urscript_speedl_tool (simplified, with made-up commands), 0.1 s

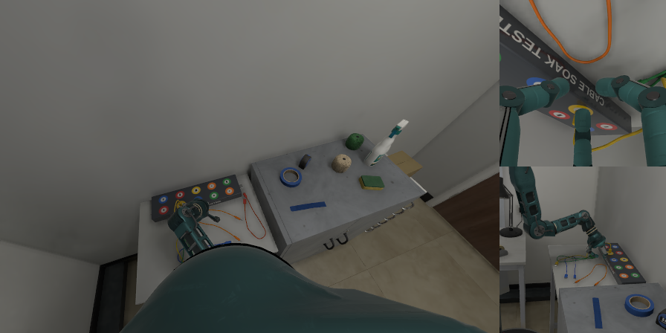R -256 786 339, -34 88 32, -76 -6 -64, 33, tips 0 -25 152, 21 12 152, -22 13 152. Base. Camera 860, 0 79 61, 100 0 0

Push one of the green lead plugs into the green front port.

speedl(in_tool([0.013, 0.001, 0.004, 0.00, 0.12, -0.68]), a=5)
rq_move(197)
set_thumb([0.000, 0.000, 0.000])
set_index([0.000, 0.000, 0.000])
set_middle([0.000, 0.000, 0.000])
set_base([0.000, 0.000, 0.00])
